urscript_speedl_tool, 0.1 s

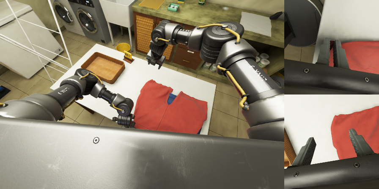R 87 562 538, 1 96 28, 88 12 -46, 70. L -87 784 166, 3 100 8, 39 -9 92, 9. Base. Head 5 62. Camera 816, 0 88 47, 100 0 0

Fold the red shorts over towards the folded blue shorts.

speedl(in_tool([0.000, 0.017, -0.002, 0.00, 0.00, 0.00]), a=5) # right
rq_move(93) # right
speedl(in_tool([-0.035, 0.029, -0.006, 0.00, 0.00, 0.09]), a=5) # left
rq_move(243) # left
set_base([0.000, 0.000, 0.14])
set_head([0.00, 0.00])
